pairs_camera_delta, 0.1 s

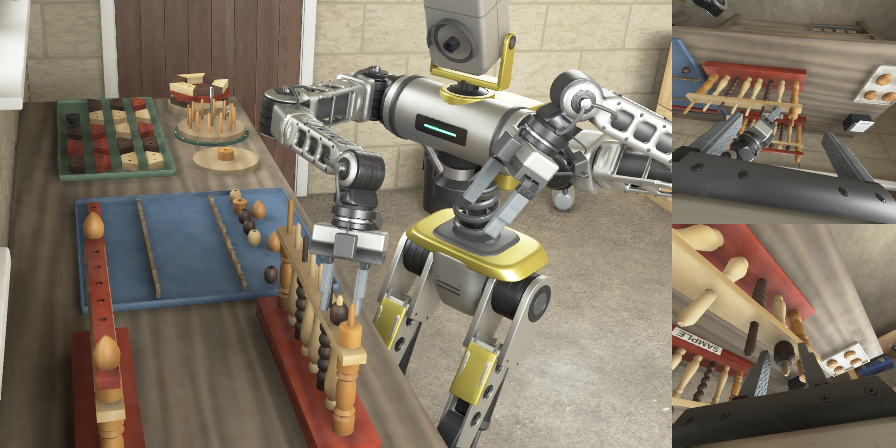R 7 125 1360, -15 99 6, 97 15 -19, 38. L 215 -20 1297, -58 76 29, 11 43 -90, 110. Base. Camera 918, 6 -90 -43

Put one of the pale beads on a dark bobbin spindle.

R: position x=-4 y=-32 z=+9 rotation rx=+0.1 ry=+0.1 rz=+0.0 | L: position x=+0 y=+0 z=+0 | base forward=+0 left=+0 turn_left=+0.0
